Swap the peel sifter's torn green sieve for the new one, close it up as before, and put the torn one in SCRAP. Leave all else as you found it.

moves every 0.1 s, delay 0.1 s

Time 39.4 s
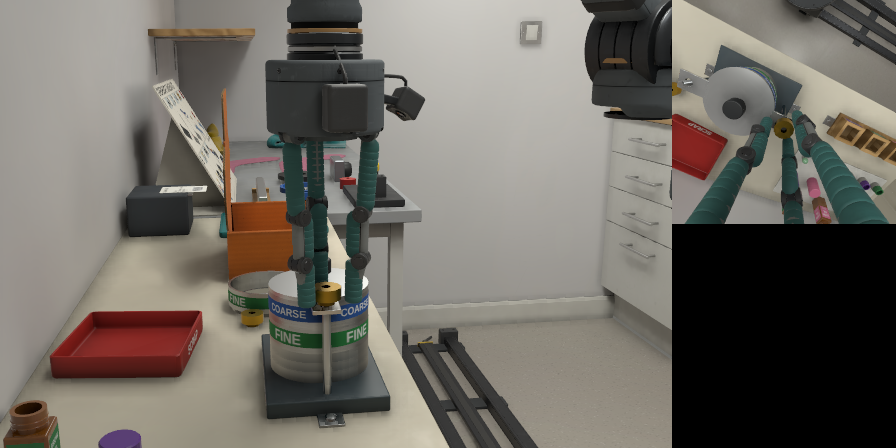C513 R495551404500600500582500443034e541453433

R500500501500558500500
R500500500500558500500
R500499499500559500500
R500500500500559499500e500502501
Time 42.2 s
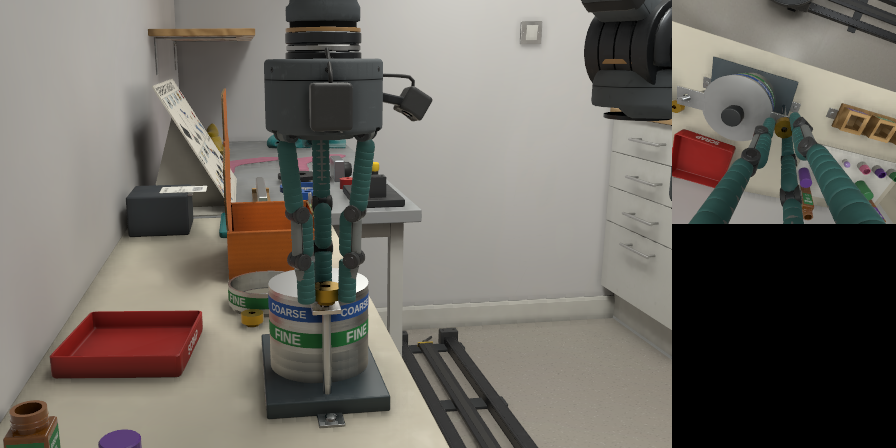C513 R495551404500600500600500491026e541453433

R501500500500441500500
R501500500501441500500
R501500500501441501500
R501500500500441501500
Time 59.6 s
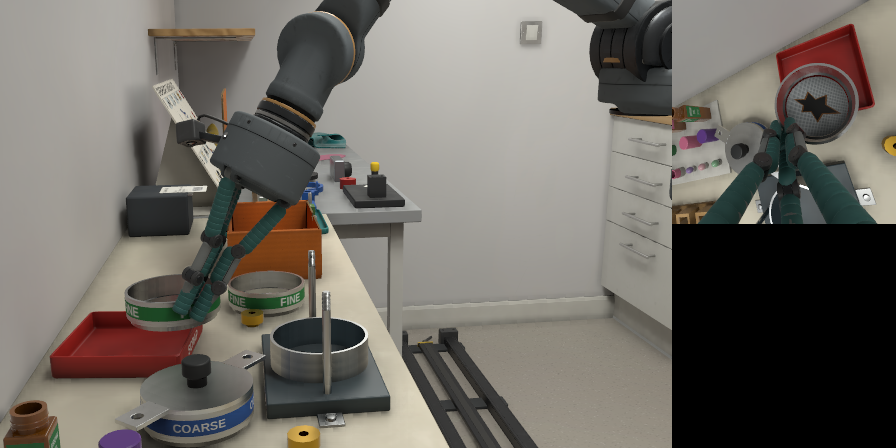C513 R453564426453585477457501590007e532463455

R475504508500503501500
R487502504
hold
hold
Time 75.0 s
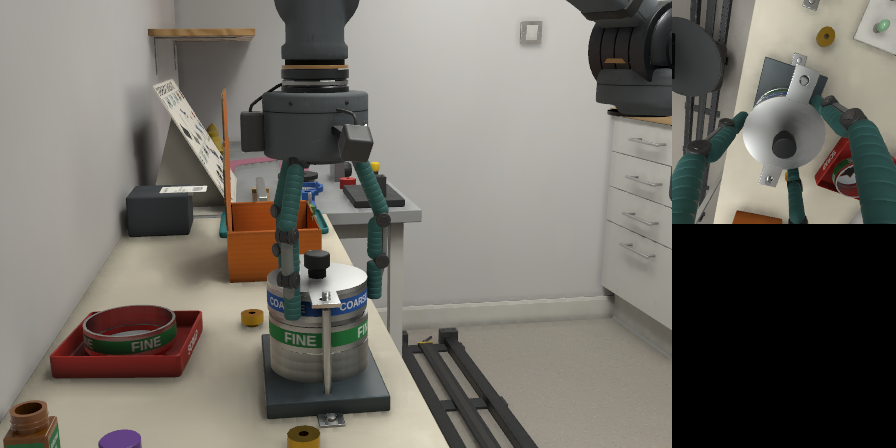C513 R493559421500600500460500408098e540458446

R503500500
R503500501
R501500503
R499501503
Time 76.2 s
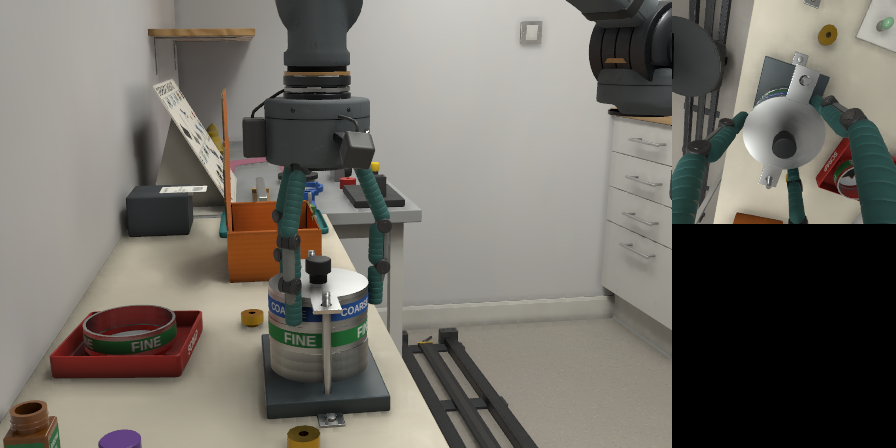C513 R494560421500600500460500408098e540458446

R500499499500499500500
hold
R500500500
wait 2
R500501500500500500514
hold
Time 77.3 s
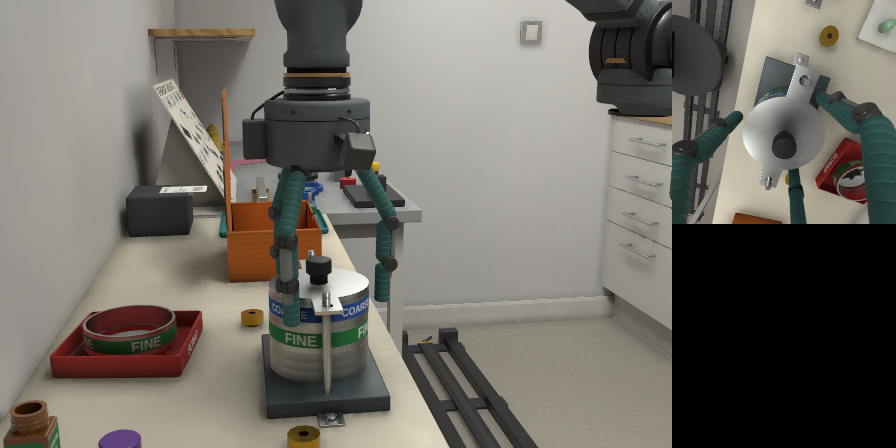C513 R494560421500600500461500408112e540459445

R500493500
R500480500
R499472503500499500500
R496470507500496500500
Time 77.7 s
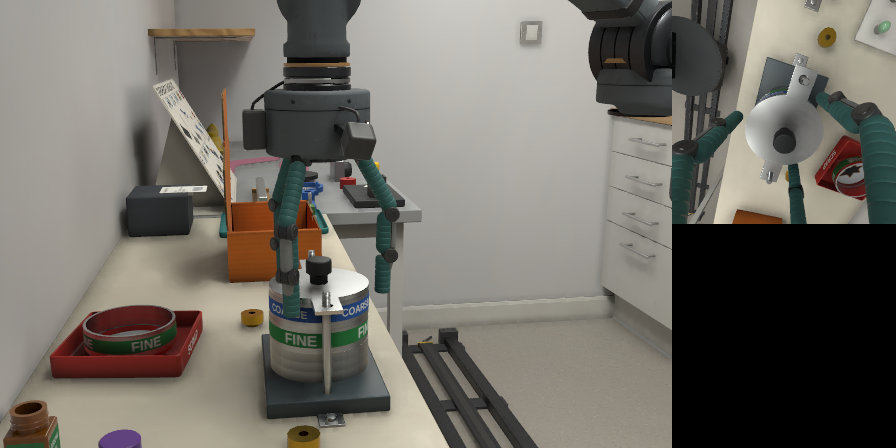C513 R494554421500600500461500408112e542455446

R489478518500486500460
R480490532500472500460
R474502543500461500460
R472508546501457500460
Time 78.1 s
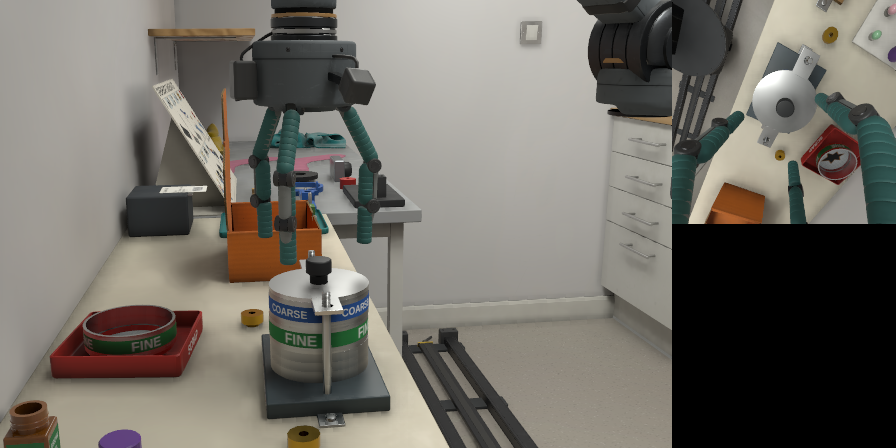C513 R487547432500600499491499400103e539454453

R473514545501455501460
R474520542500455501460
R478529537500456501465e481526519
R483539528501456501500e484530514
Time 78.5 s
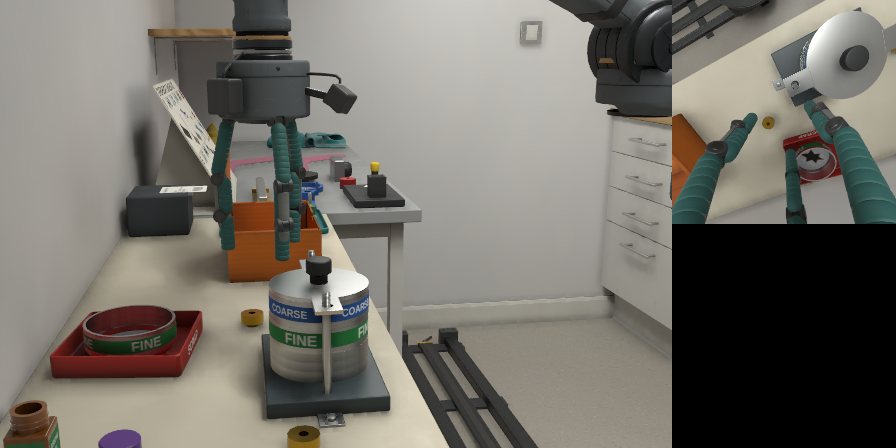C513 R476554451501600499555499416067e530463462

R489540519501463501500
R494532508500478501500
R498520502500490501500
hold
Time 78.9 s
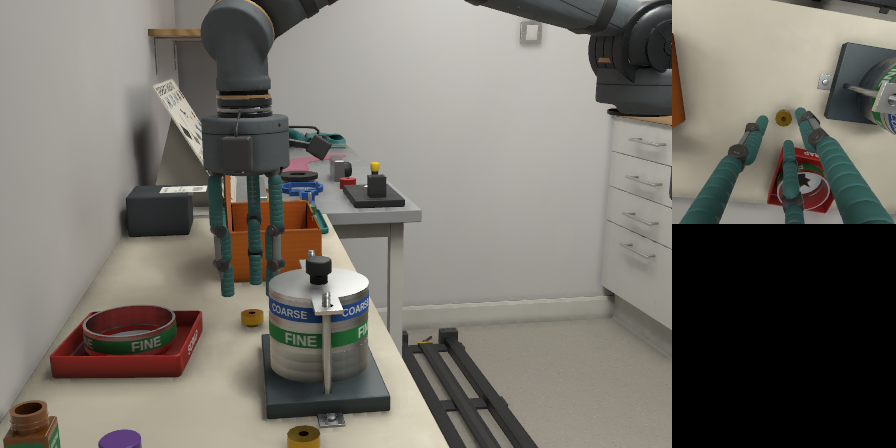C513 R472570458501600499587499450046e525473465

hold
hold
hold
R500508499500484501500
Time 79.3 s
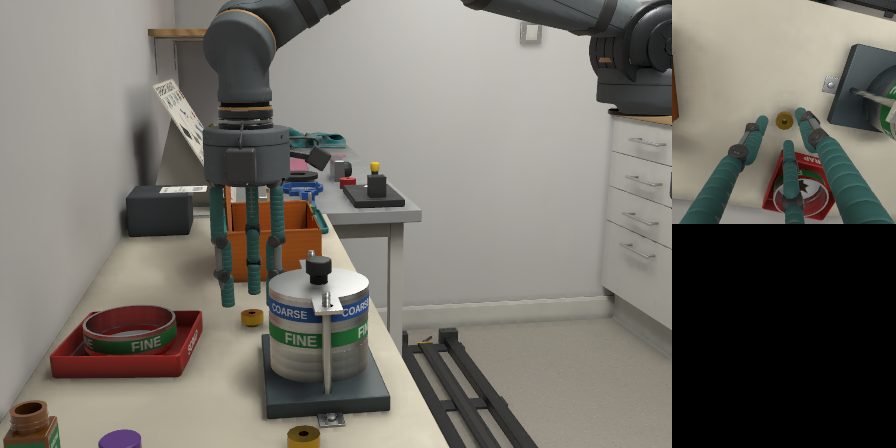C513 R472570458500600499587499450046e526473465

R500515499501470501500
R500515500501473500500
R499511499500482500470
R500506500500491500500
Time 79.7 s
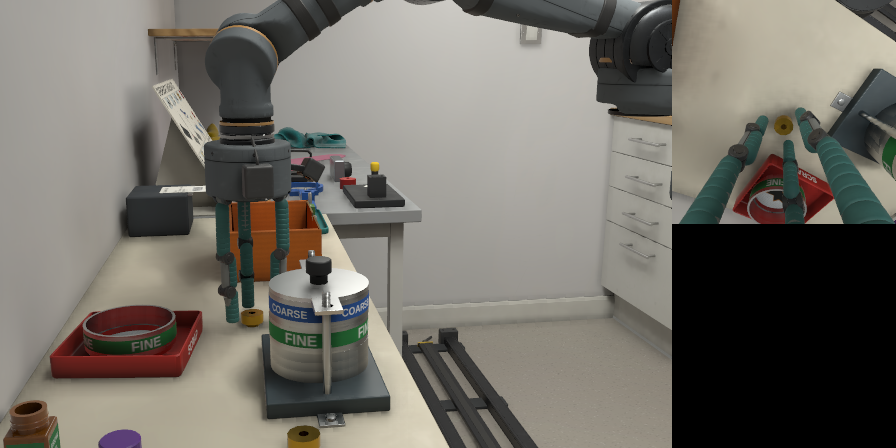C513 R472576458500600500599500483046e525476464

R500502500
hold
hold
hold
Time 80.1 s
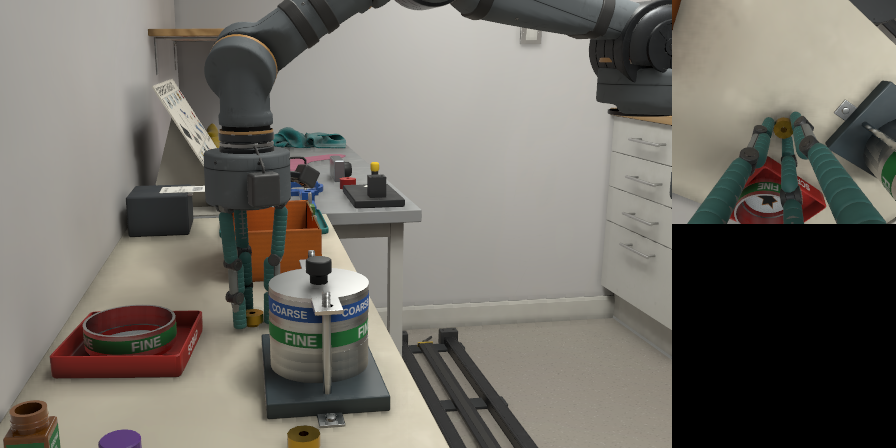C513 R472577458500600500599500488026e524476464

hold
hold
R500486500500492500500
R501471499500483500500
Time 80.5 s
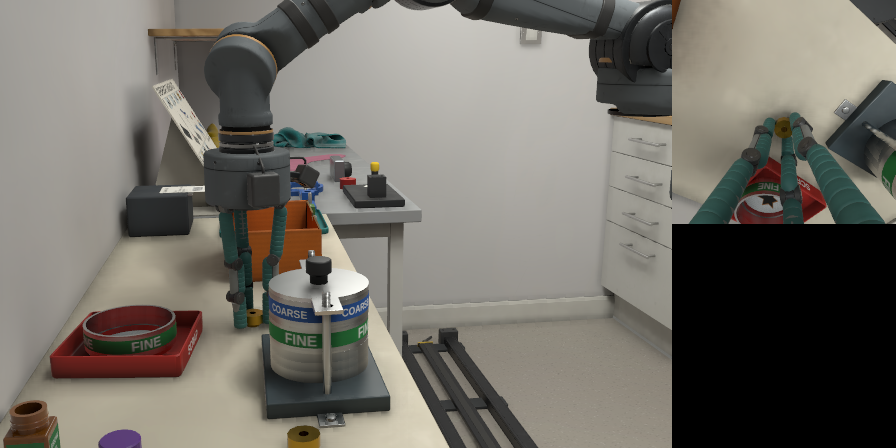C513 R473576458500600500599500489026e525475464

R506458495500468500500
R512452489500454500500
R519453481501447500500
R526460474501446500500e524471490
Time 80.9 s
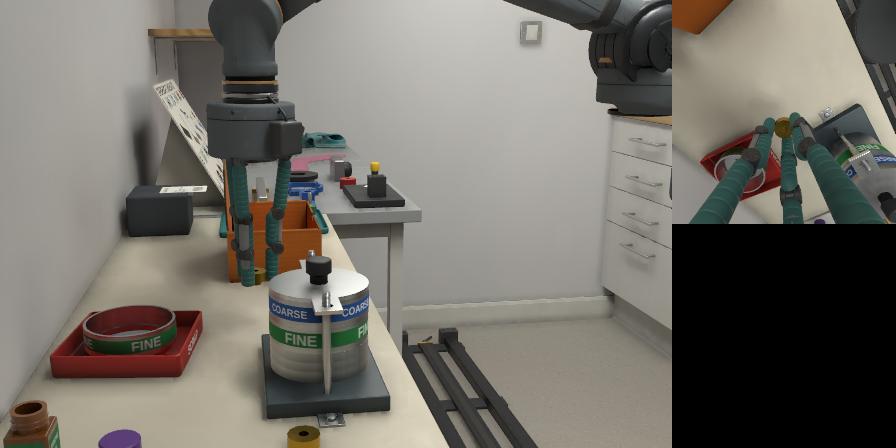C513 R475558454499600500590501543026e532461462

R532469468501447499500e526476488
R534476467500450499500
R528483473500465499500
R520489480500481499500
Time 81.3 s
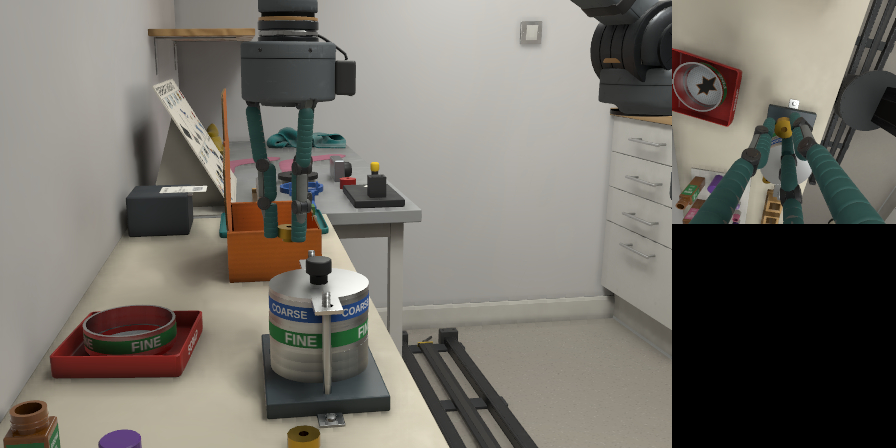C513 R490544440499600500531500595026e543451458

R510496489500492499500
hold
hold
hold
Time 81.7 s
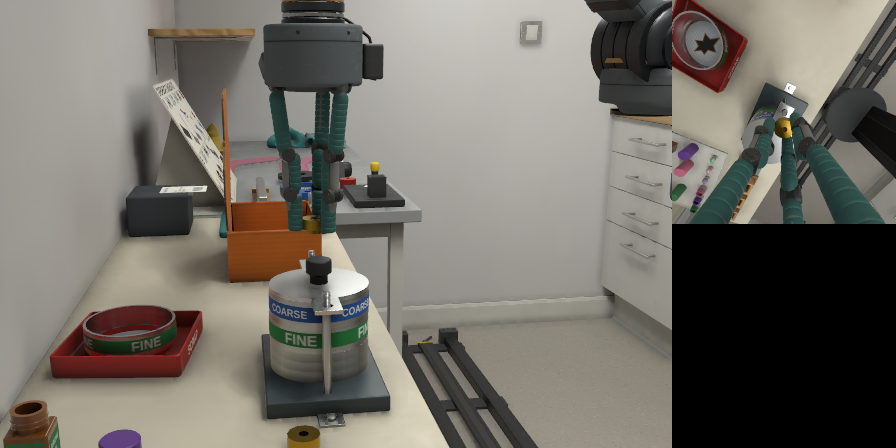C513 R492543437500600500525500597026e545450456

R499506503
R497512506
R497513505
R498509502
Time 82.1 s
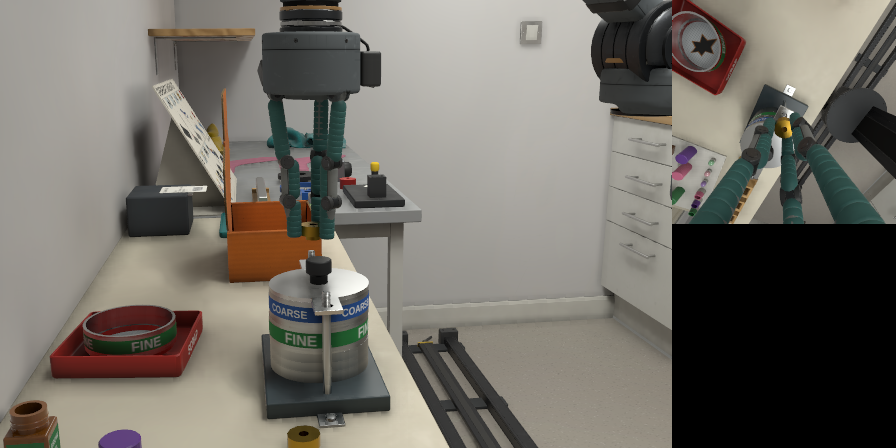C513 R491547439500600500525500597026e543451457

R500506500
R501505500
R500504500
hold
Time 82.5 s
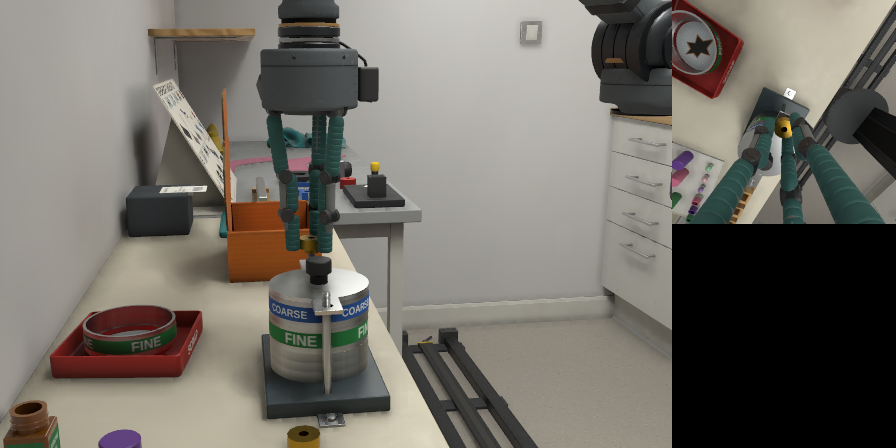C513 R491549439500600500525500597026e543452457

hold
hold
R500502500500505500500
R500505501500513500500
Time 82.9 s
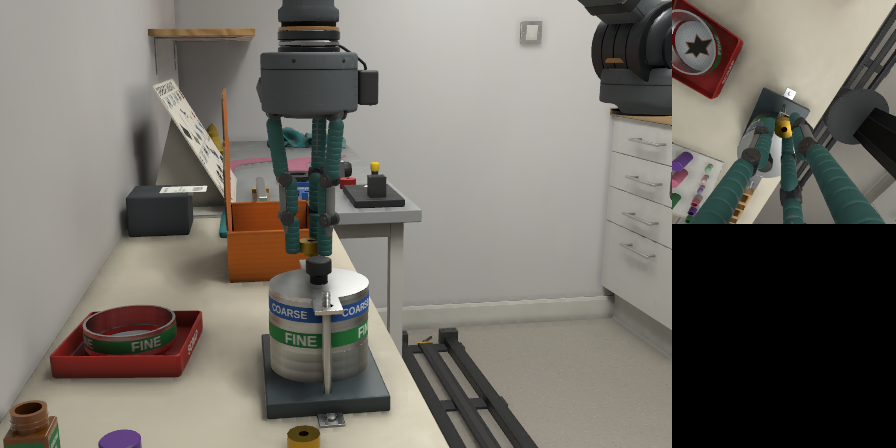C513 R491550439500600500528500596026e542453457

R500504501500524500500
R499502501500536500500
R499501501500547500500
R500501501500554500500
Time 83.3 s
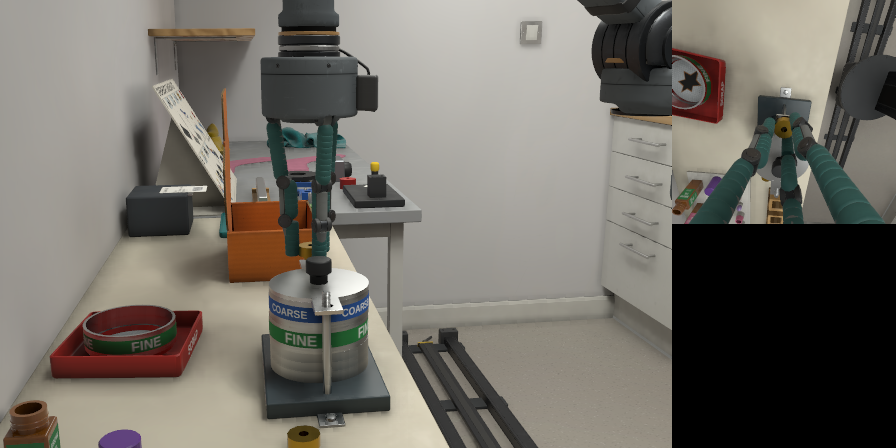C513 R491551439500600500579500562025e542453457

R500501501500557499500e501504502
R500501501500557499500
R500501501499557500500
R500501501499558499500
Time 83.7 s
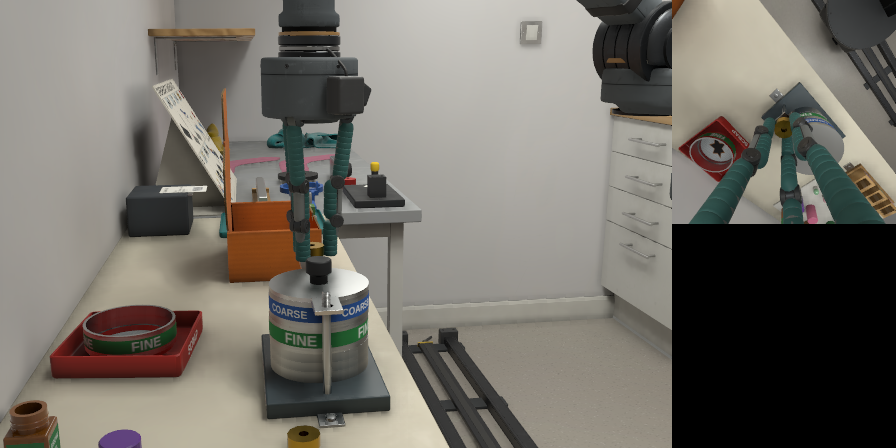C513 R491551439499600500600501491025e542453457

R500501501499558499500
R500501501499558500500
R500501501499558500500
R500501500499557499500
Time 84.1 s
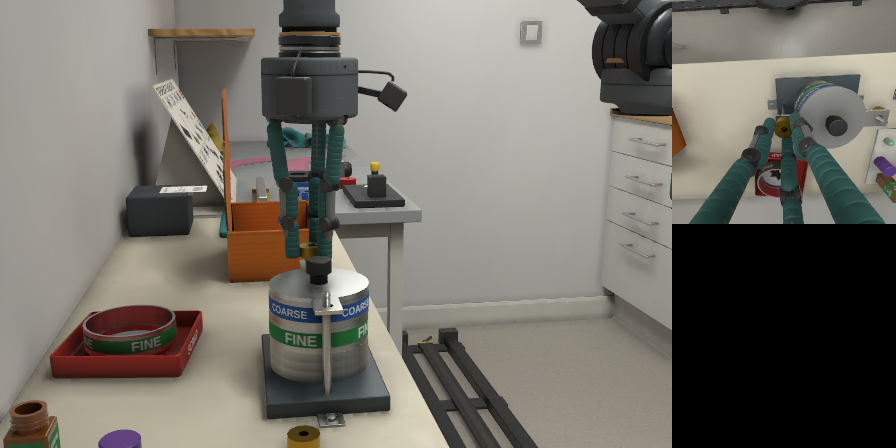C513 R491551439499600501556501417025e542453457

R500501500499557500500
R500501500499558500500e501503502
R500501500499557500500
R500501500499557500500
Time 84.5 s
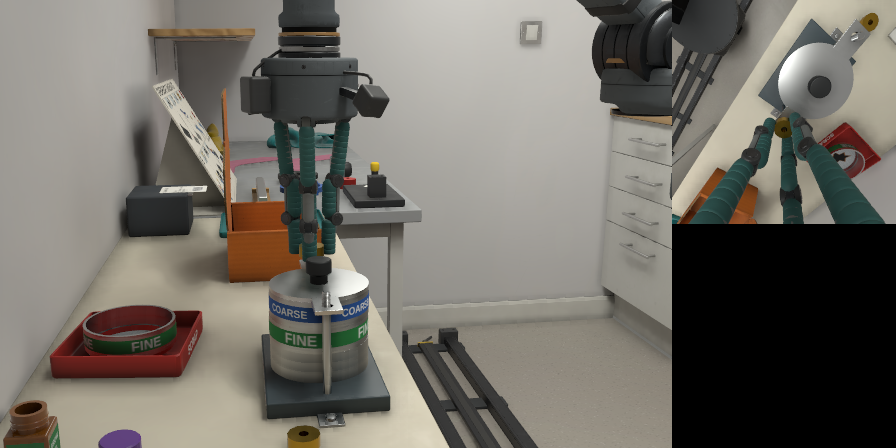C513 R491551439500600501462501407025e542454457

R500500500499557500500
R499500500499557500500
R499500500499557500500
R499500500499558500500e500502502
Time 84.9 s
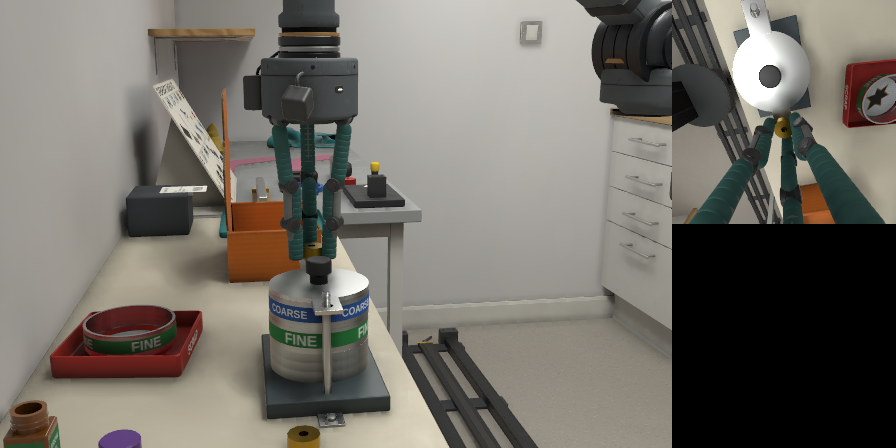C513 R491551439500600501405500470025e542453456

R499500500499558500500
R499500500499557500500
R499500500499557500500
R499500500499557500500e501503503
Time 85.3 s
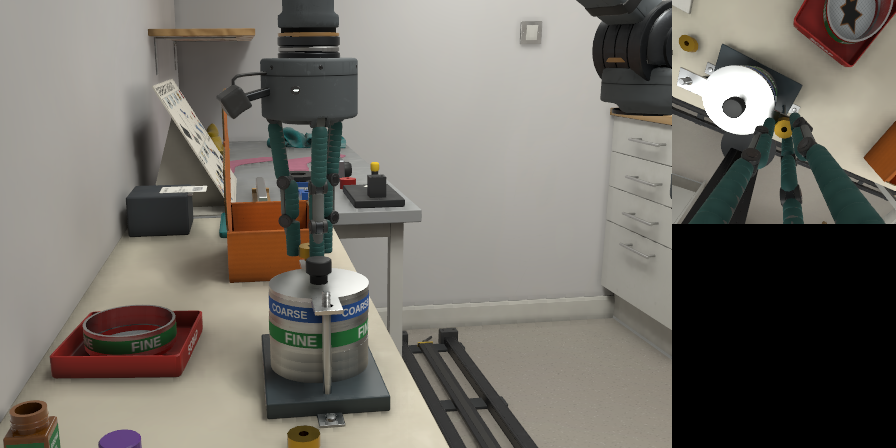C513 R491551439500600501410500544025e542454457

R499500501499557500500
R499500501499555500500
R499500501499546500500
R499500501499533500500
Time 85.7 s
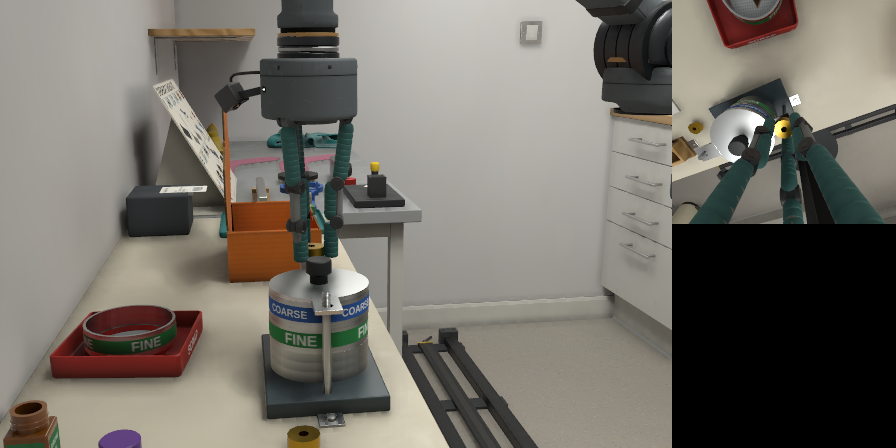C513 R491551439500600501469500595025e542454457

R499500501499517500500
hold
R499500501500501500500
hold
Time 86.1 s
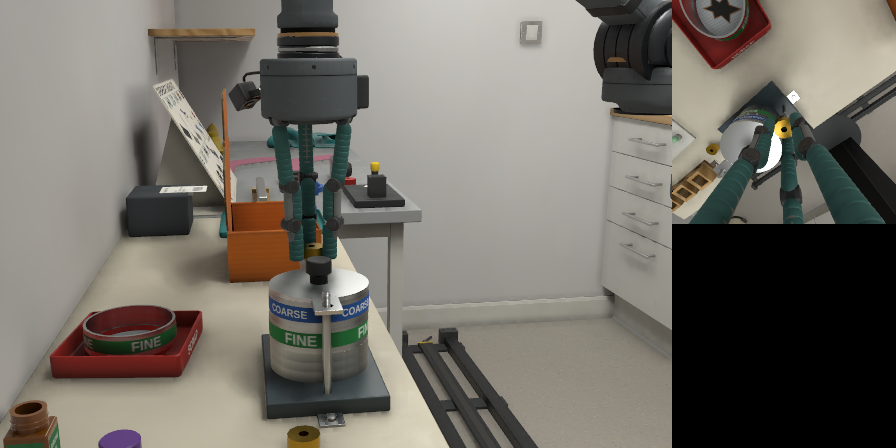C513 R491551439501600500485500599025e542454457

hold
R499500501500488501510
R499500501500475501509
R500500501500461500500
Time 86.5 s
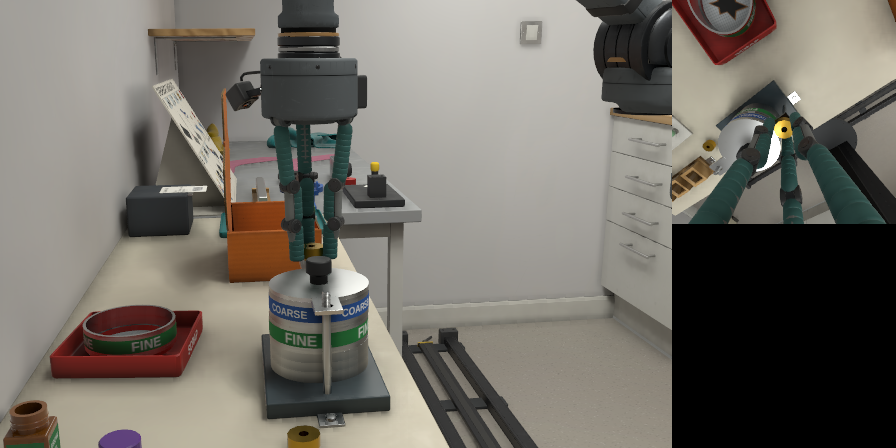C513 R491551439500600500467500595032e542454457

R501500500500451500500
R500500499500447500500
R500500499500446500500e500502500
R500500500500446501500
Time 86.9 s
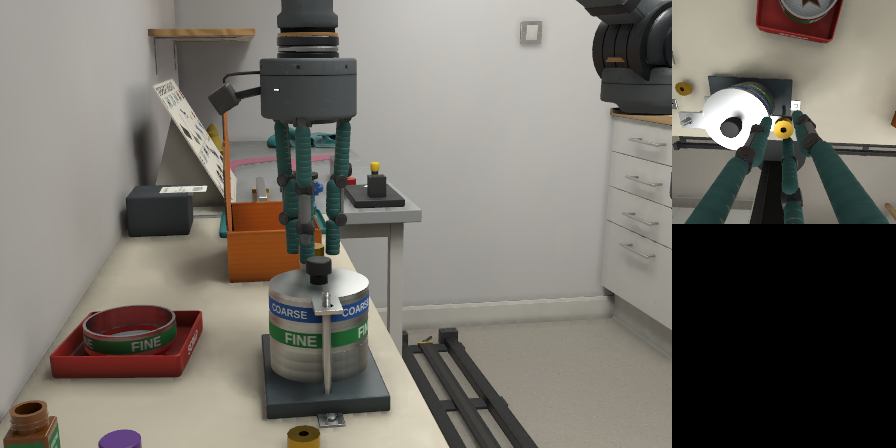C513 R491551439501600500410500544035e542454457

R500500501500446501500
R500500500500447500500
R500500499501447500500
R500500500501446501500
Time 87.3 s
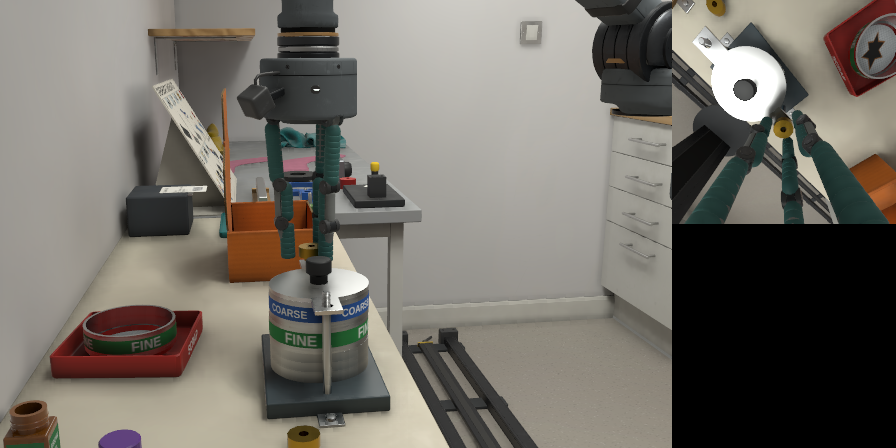C513 R491551439500600501411500455035e542454457

R500500500500446500500
R500500500500447500500
R500500500500447500500e501502502
R500500500500446500500
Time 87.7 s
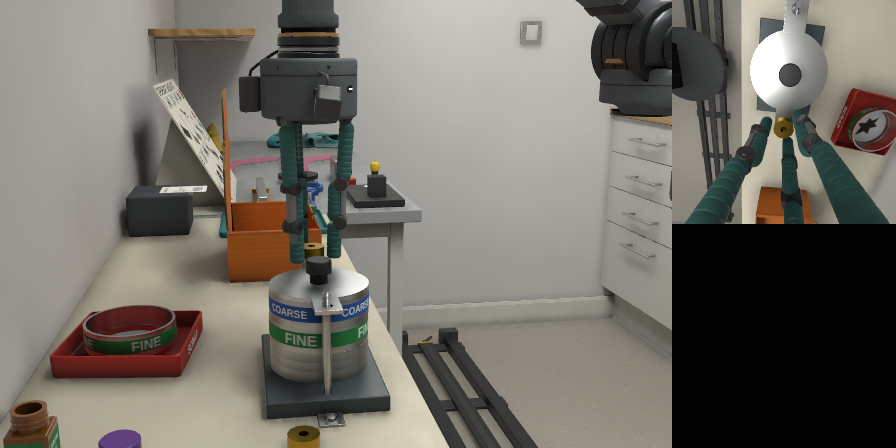C513 R491551439500600500472500404035e542453457

R500500501500446500500
R500500500500446501500
R500500499500446501500
R501500500500446500500
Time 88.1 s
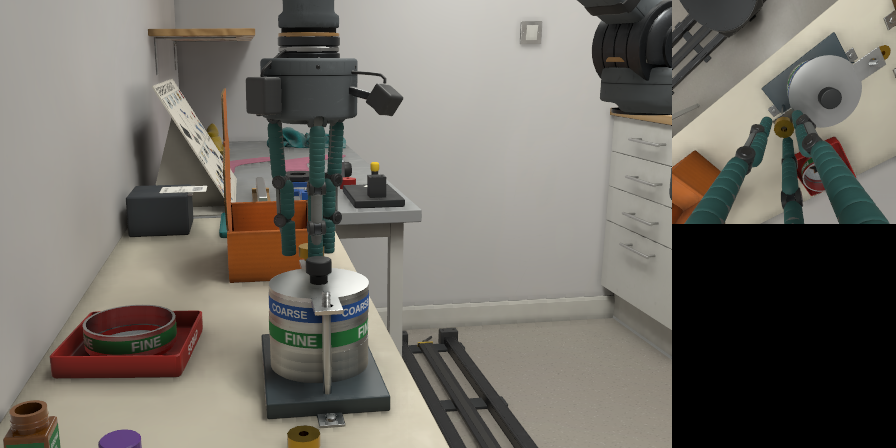C513 R491551439499600500551500414035e542453457

R500500500501448500500
R499500500501458500500
R500500500500472500486
R500500500500495500500
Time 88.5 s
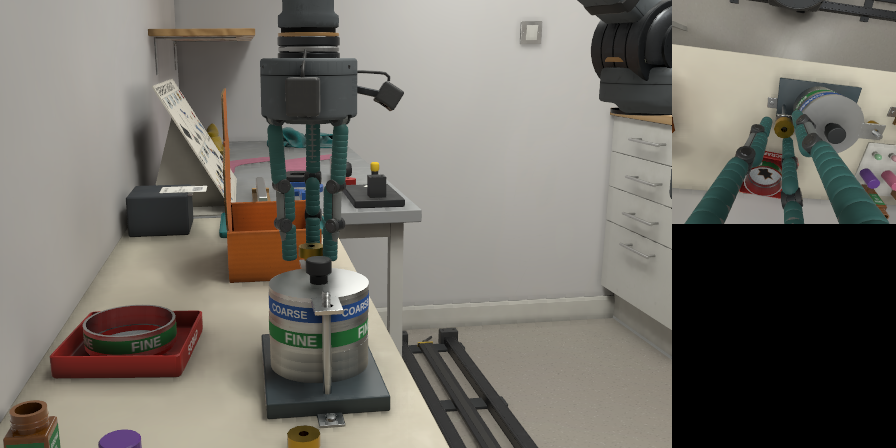C513 R491551439500600500588500452033e542453457

R500500500500518500500e501503501
R500500500500537500500
R500500500500549500500
R500500500499553500500
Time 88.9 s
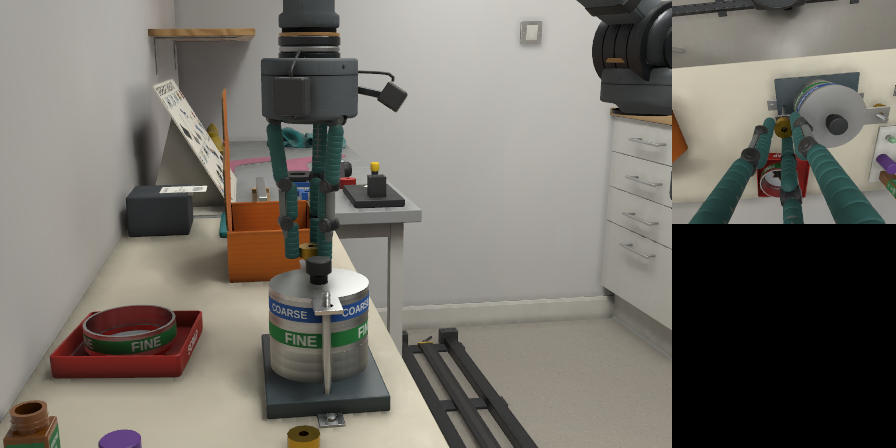C513 R491551439500600500555501416026e542453457

R500500500499554500500
R500500500499554499500
R500501500499554499500e500503502
R500500500500554500500
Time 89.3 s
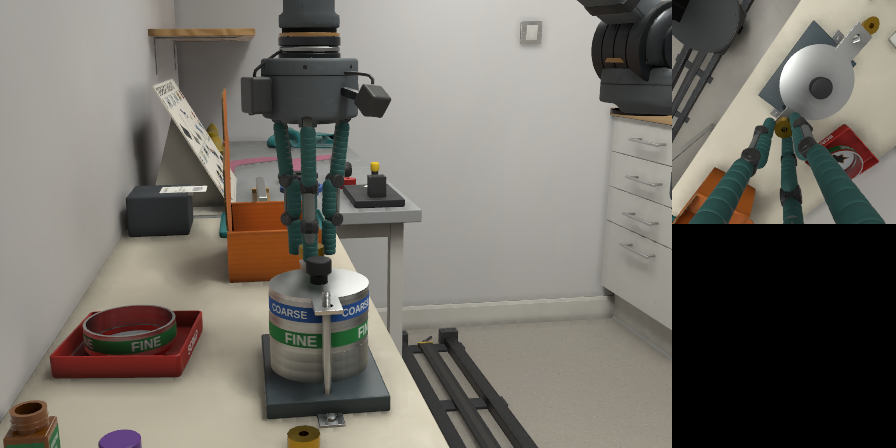C513 R491551439500600500466500406026e542453457

R499500500500554500500
R499500500500554500500
R499500500500553500500
R499500500499554499500e500502502
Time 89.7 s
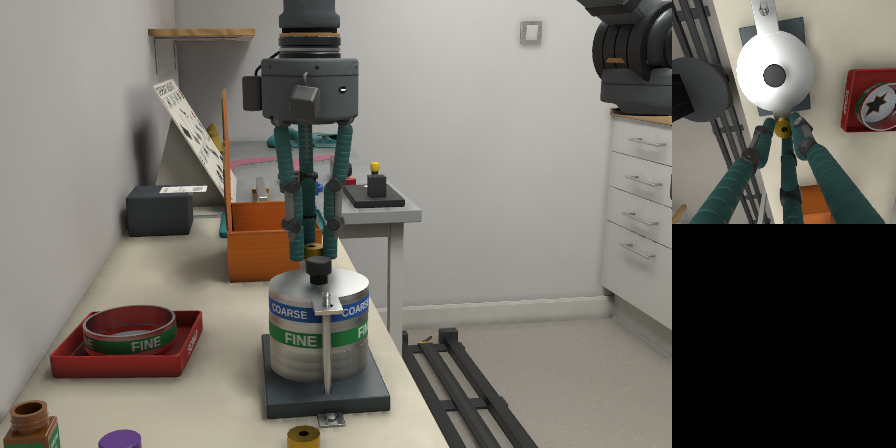C513 R491551439500600501413500451026e542453457

R499500500499554499500
R499500500500554500500
R499500500500554500500
R499500500500554500500
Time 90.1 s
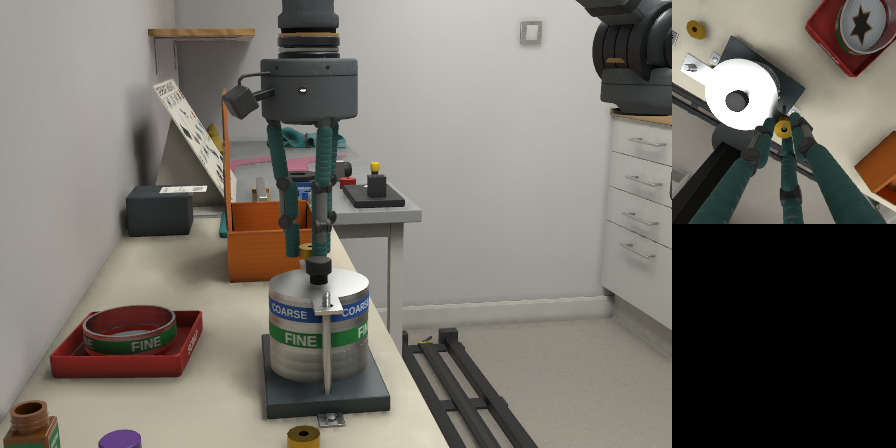C513 R491551439500600500409500541026e542454457

R499500500500554500500e502504502
R499500500500554500500
R499500501499552500500
R499500501499542499500
